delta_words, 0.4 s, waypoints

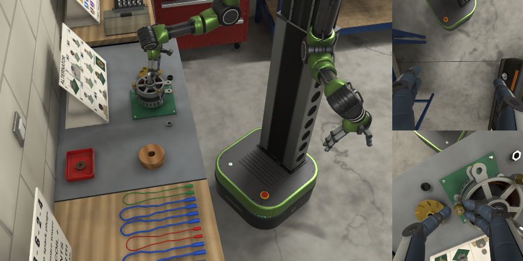R -214 1304 1477, -1 100 -5, -20 -5 -98, 22, tips 0 -20 145, 12 19 147, -12 19 147. L 493 1183 938, 0 100 0, 100 0 6, 126, tips 0 75 145, 12 -74 147, -12 -74 147. Base. Camera 1439, -2 76 65, 100 3 0

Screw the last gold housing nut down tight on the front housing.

R left 2 near 1 ccw 27 open 2t500498500i500502500m500502500 L right 0 tipaway 0 B501500500
